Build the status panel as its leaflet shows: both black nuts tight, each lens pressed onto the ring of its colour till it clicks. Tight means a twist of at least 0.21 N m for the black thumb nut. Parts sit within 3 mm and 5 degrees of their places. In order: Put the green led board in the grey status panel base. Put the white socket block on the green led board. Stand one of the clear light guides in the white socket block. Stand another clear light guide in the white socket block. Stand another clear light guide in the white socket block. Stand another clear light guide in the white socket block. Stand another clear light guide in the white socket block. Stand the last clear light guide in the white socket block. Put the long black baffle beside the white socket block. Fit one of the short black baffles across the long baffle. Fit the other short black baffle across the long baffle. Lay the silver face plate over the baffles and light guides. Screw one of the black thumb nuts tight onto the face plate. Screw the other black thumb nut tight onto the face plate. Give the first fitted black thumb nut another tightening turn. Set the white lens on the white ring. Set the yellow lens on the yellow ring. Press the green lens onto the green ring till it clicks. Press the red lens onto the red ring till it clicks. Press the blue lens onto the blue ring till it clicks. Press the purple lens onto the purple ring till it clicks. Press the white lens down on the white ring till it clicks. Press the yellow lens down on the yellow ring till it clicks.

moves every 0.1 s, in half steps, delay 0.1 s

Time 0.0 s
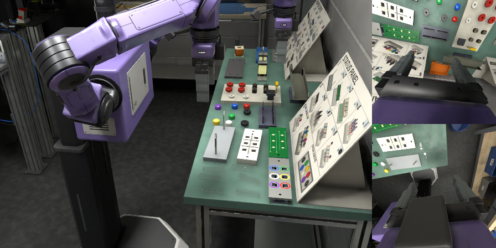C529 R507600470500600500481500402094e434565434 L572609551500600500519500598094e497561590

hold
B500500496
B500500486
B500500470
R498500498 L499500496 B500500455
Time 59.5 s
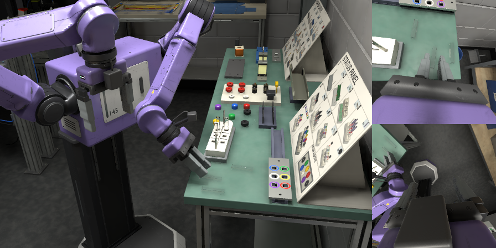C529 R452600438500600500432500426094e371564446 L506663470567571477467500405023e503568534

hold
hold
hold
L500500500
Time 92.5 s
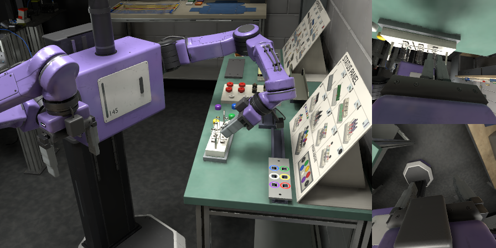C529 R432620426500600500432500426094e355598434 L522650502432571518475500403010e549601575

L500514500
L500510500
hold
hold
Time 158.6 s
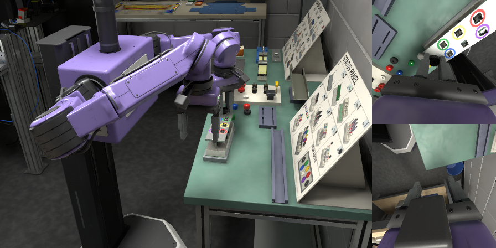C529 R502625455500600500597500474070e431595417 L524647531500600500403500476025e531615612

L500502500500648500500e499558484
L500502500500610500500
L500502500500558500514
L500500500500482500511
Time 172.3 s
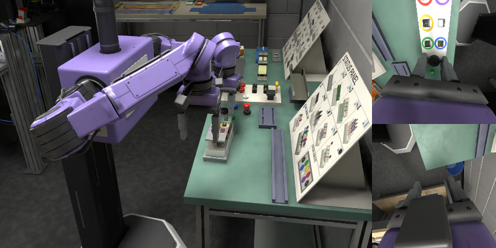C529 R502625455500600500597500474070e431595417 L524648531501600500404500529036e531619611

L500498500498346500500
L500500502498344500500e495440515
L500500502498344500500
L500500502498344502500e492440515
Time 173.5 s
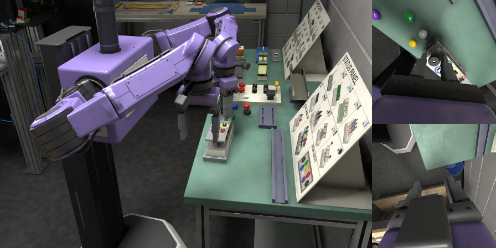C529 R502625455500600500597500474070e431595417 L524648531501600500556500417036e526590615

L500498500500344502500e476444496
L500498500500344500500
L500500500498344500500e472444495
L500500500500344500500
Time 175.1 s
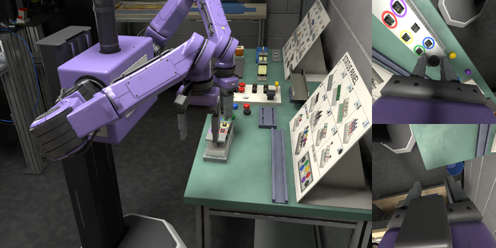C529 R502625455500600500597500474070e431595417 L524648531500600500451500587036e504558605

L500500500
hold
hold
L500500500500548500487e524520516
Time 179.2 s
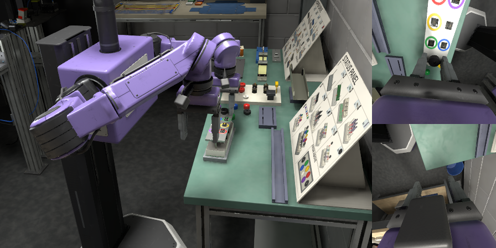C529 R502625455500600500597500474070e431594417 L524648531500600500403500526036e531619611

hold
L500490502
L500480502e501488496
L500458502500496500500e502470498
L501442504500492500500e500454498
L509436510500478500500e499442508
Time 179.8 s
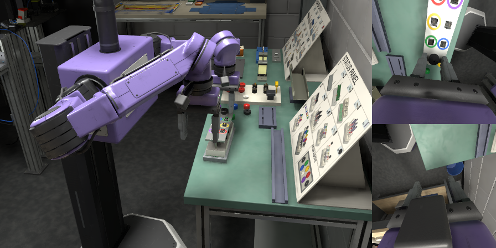C529 R502625455500600500597500474070e431595417 L524644532500600500403500525036e531616611

L513444518500460500500e495440517
L522462528500440500500e493450533
L527480535500426500500e491462543
L530492539500416500500e488466547
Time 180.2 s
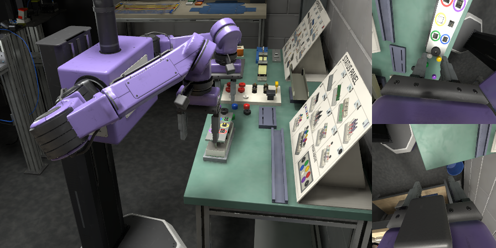C529 R502625455500600500597500474070e431595417 L526637534500600500400500504036e530608615

L532498542500412500504e486470546
L532498542500410500500e486476550
L532498542500410500500
L532500542500410500500
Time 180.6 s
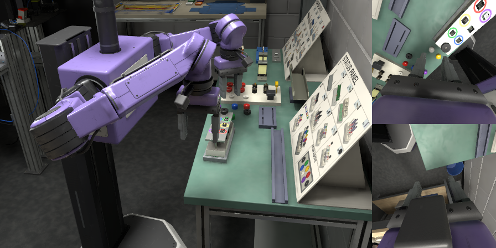C529 R502625455500600500597500474070e431595417 L531636541500600500409500458040e528604622

L532500542500410500500
L532504542500410500500
L532506542500408500503e481484541
L532514542500410500500e484494538
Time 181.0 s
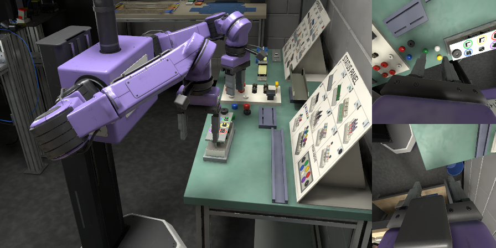C529 R502625455500600500597500474070e431595417 L536636547500600500439500421040e525600629

L534522542500410500500
L532534542500410500496
L532544542500410500500
L532554542500410500500
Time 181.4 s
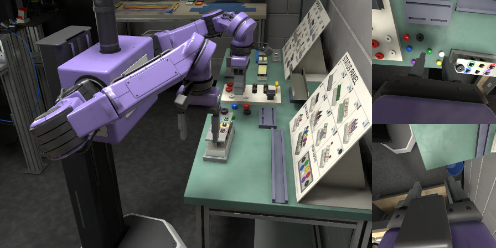C529 R502625455500600500597500474070e431595417 L541640553500600500483500401039e523600635

L532562542500410500500
L532568540500412500500e486524534
L530568537500418500500
L525560532500432500500
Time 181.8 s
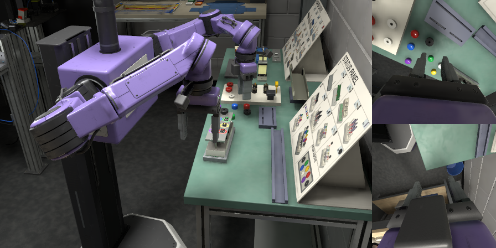C529 R502625455500600500597500474070e431595417 L546649560500600500530500405039e520603640

L518544523500450500500
L510528514500468498500
hold
hold
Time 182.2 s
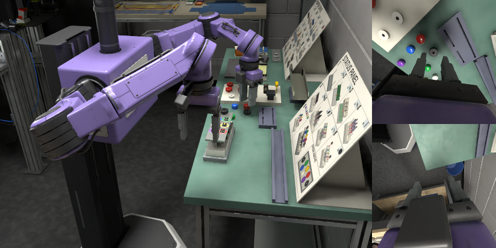C529 R502625455500600500597500474070e431595417 L548656563500600500555500416039e519604642

hold
hold
L500514502
L500528502500500502500
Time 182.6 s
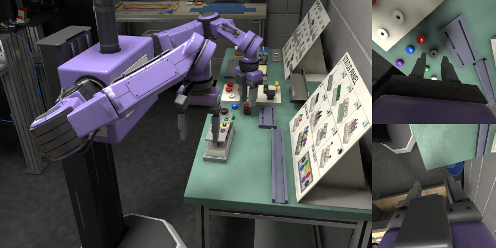C529 R502625455500600500597500474070e431595417 L549657563501600500556500417039e519604642

L500546502
L500554500
L498550500
L498538500
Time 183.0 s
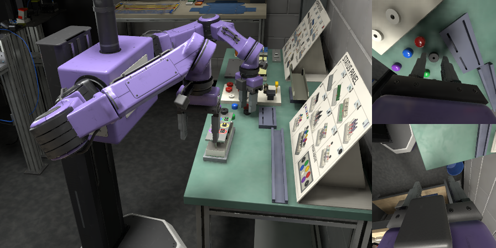C529 R502625455500600500597500474070e431595417 L548664563500600500556500417039e520607642

hold
hold
hold
hold
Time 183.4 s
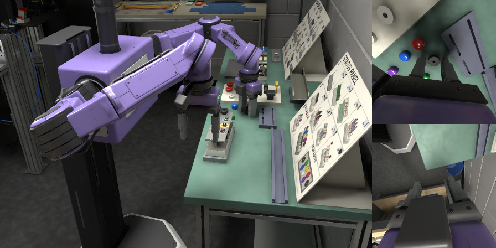C529 R502625455500600500597500474070e431595417 L548667563500600500556500417039e520608642

L500500500500502500476
hold
hold
L500500500500500500500
hold
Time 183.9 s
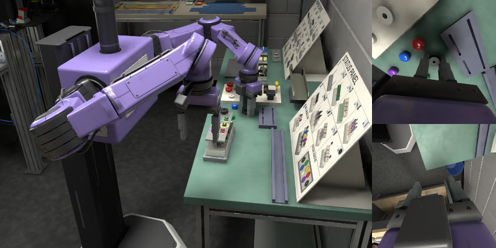C529 R502625455500600500597500474070e431595417 L548667563500600500556500417027e520608642

hold
L500492500
L498484498500498500500e500498500
L495466491500490500500e503492492
L489448480500480500500
L478428458500460500500
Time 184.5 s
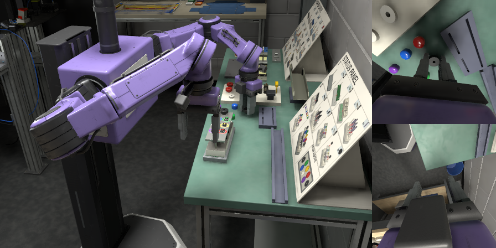C529 R502625455500600500597500474070e431595417 L548663563500600500559500419027e520607642

L470414438500442500500
L460408423500426500500
L455408414500418500500e514420427
L452416409500412500500e509418422
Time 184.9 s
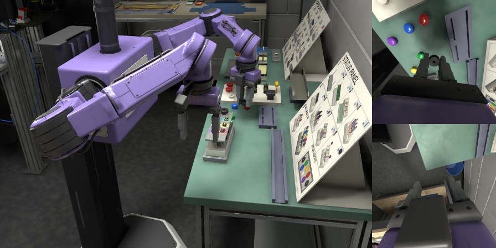C529 R502625455500600500597500474070e431595417 L543650552500600500583500444027e522596634

L452424407500410500500e503420417
L452438407500408502500
L452452407500410502500
L450468407500410500500
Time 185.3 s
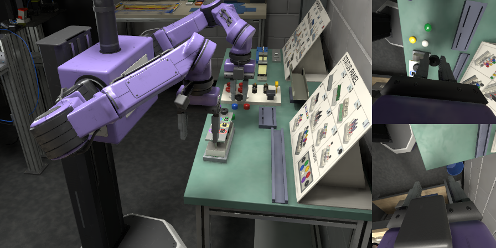C529 R502625455500600500597500474070e431595417 L536639538500600500599500488027e523584620

L453478405498410500500e482440410
L453488405498408500500e478446409
L453494405498408500500e474452409
L452498407498408500500e469454406
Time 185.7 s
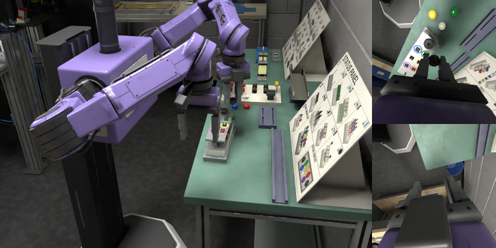C529 R502625455500600500597500474070e431595417 L529636523500600500593500536027e520575606

L452500407500410500500e463458405
L450500407498410500500e459462404
L452500407498410500500e453466403
L454500409498412500500e450472407
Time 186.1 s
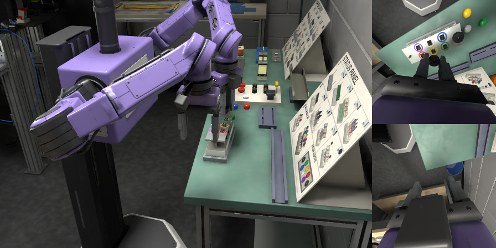C529 R502625455500600500597500474070e431595417 L521636509500600500566500575027e514568591

L457500414498418500500e449478413
L465500429498432500500e455486428
L472500447498448500500e466492446
L483500469498468500500
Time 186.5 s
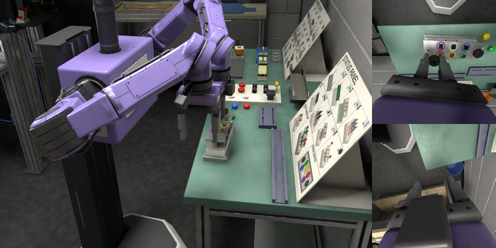C529 R502625455500600500597500474070e431595417 L516636497500600500532500595027e507565579

hold
hold
L500498498
hold
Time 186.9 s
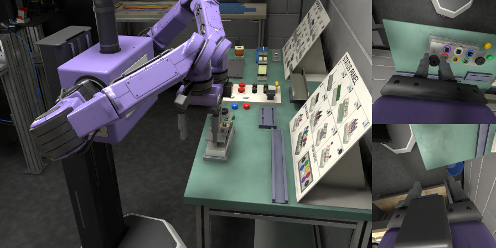C529 R502625455500600500597500474070e431595417 L514636495500600500525500597027e505565577

hold
L500510500
L500522502
L500534502
L500540500
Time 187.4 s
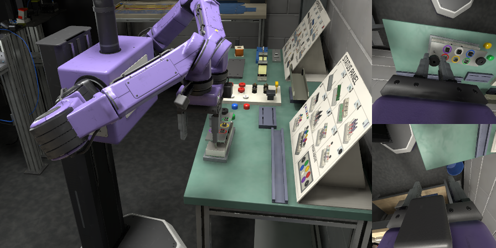C529 R502625455500600500597500474070e431595417 L515638495500600500525500597027e506566577

L500536500
L500528500
hold
hold
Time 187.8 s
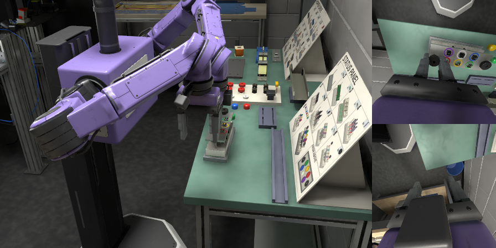C529 R502625455500600500597500474070e431595417 L515643495500600500525500597027e506567576

hold
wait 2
L500502500
L500504500502498500500
L500506500
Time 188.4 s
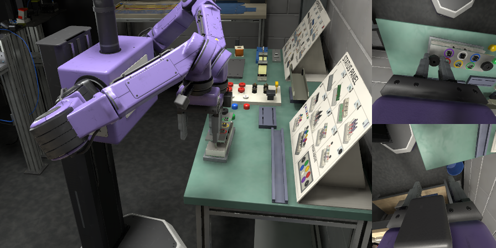C529 R502625455500600500597500474070e431595417 L515644495500600500525500597027e507567576

L500508500
L500510500500500500500
L500510500
L500512502
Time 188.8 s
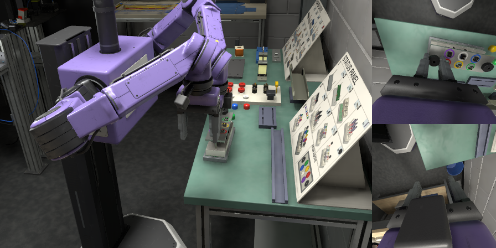C529 R502625455500600500597500474070e431595417 L515645495500600500524500597027e507568575

L500512502
L500510500
L500508500
hold
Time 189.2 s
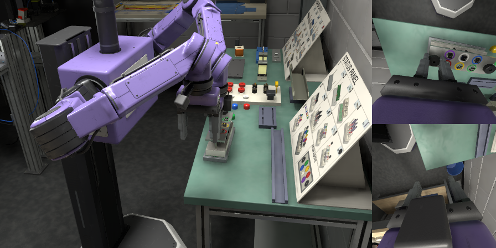C529 R502625455500600500597500474070e431595417 L515647495500600500525500597027e507568575

L500500500
hold
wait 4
L500500500500546500506
L500500500500592500500e533530509
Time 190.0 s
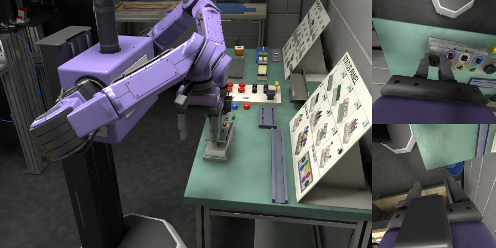C529 R502625455500600500597500474070e431595417 L515647495500600500528500596027e507568575

L500500500500634500500
L500500500500650500500e552556515
L500500502500656500500
L500500502500656500500e549564510
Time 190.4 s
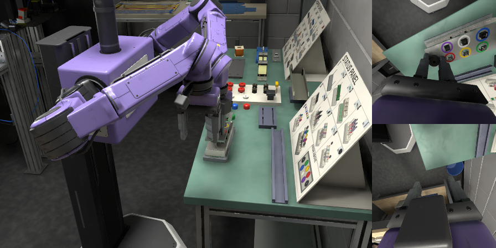C529 R502625455500600500597500474070e431595417 L515647495500600500585500553027e514575577

L500500502500656500500
L500500502500656500500e540566504
L500500502502658500500
L500500502502658500500e533572499
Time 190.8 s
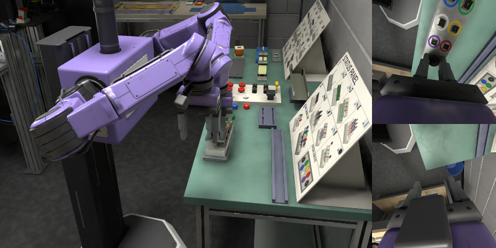C529 R502625455500600500597500474070e431595417 L515647495500600500596500473027e520585578

L500500502500658500500
L500500500500656500500
L500500500500656502500e519568493
L500500500500658502500
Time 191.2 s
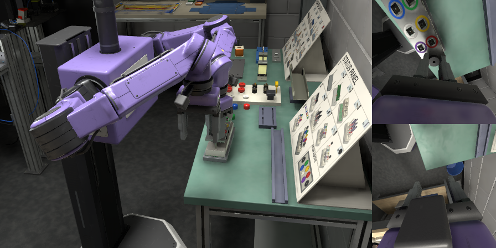C529 R502625455500600500597500474070e431595417 L514647495500600500544500410027e524595578

L500500500500658502500e514574490
L500500500500658500500
L500500500500656500500e506574487
L500500500500656500500
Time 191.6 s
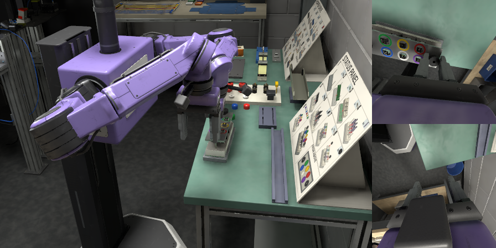C529 R502625455500600500597500474070e431595417 L514647495500600501463501407027e526605577

L500500500500658500500
L500500500500658502500e496568487
L500500500500658502500
L500500500500650502500e495542491
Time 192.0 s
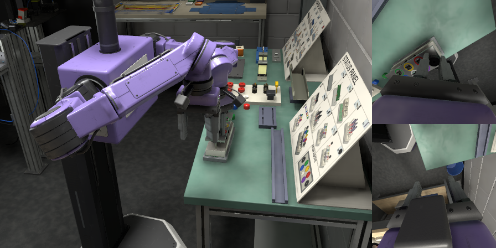C529 R502625455500600500597500474070e431595417 L515647495500600501406500465027e526616574

L500500500500610502500
L500500500500558500514
L500500500500482500509
L500500500500420500500
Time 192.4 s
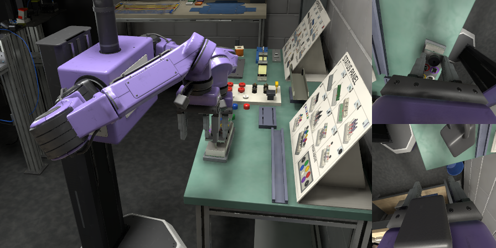C529 R502625455500600500597500474070e431595417 L515647495500600501400500508036e526618574

L500500500498374500500e506446513
L500500500498354500500
L500500500498346500500e501438516
L500500500500346500500
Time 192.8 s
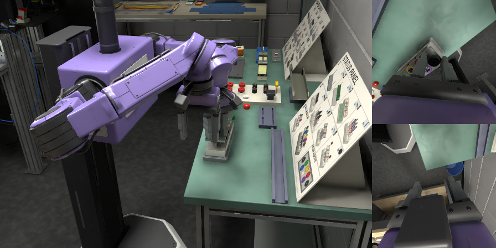C529 R502625455500600500597500474070e431595417 L515647495500600500419501442036e526609576

L500498500500344500500e494434513
L502498500500344500500
L500498500498344500500e489436508
L502498500498344500500
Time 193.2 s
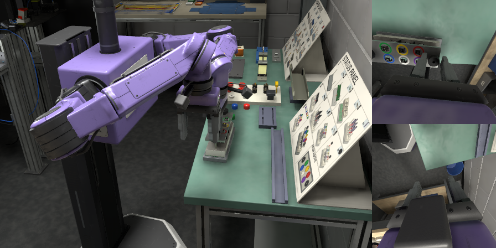C529 R502625455500600500597500474070e431595417 L515647495500600500488501401036e525598577

L500498502500344500500e483440505
L500500500500344500500
L500500500500344500500
L500500500500344500500e470436499
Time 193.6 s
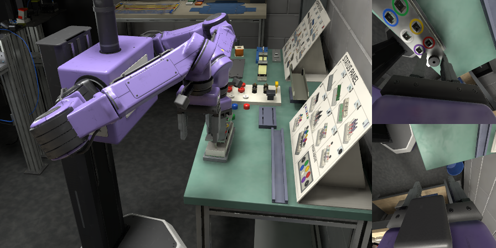C529 R502625455500600500597500474070e431595417 L514647495500600500565500424036e522588578

L502498500500344500500
L500498500500344500500e464440496
L500498500500344500500
L500498500500344500500e457442493
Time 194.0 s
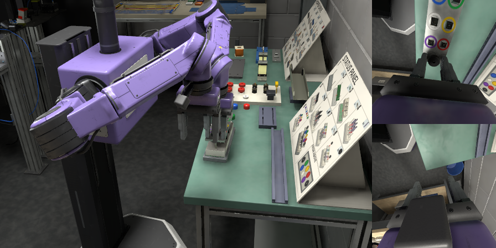C529 R502625455500600500597500474070e431595417 L515647495500600501600500497036e516578577

L500498500500344500500
L500498500500344500500e451448488
L502498500500344498500
L502500500498344498500
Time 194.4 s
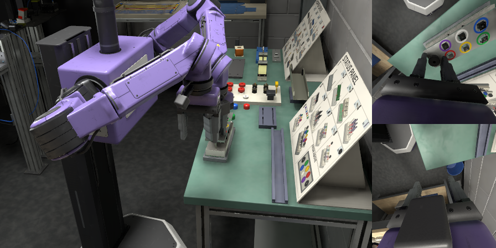C529 R502625455500600500597500474070e431595417 L514647495500600501570500571036e509570575

L500500500498344498500e440454482
L500500500498344500500
L500498502500344500500
L502498502500346500500e433468475
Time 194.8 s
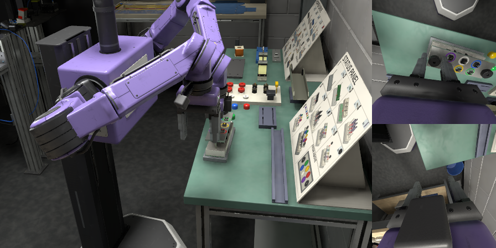C529 R502625455500600500597500474070e431595417 L514647495500600500494500600036e499563572

L502498500500346500500
L502500500498352500500e452482482
L502500500498390500500e473492490
L500500500500434500500
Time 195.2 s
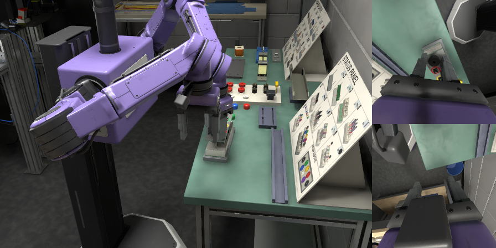C529 R502625455500600500597500474070e431595417 L515647495500600500426500567036e491559568

hold
hold
hold
hold
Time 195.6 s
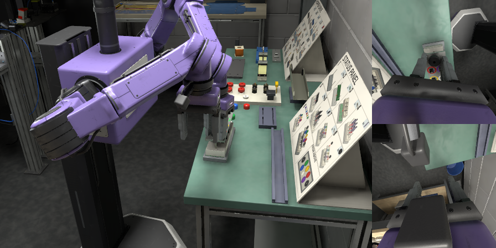C529 R502625455500600500597500474070e431595417 L515647495500600501418500558036e490560568

hold
L500500500500546500487
L500500500500592500500e543514519
L500500500500632500500
L500500500500648500500
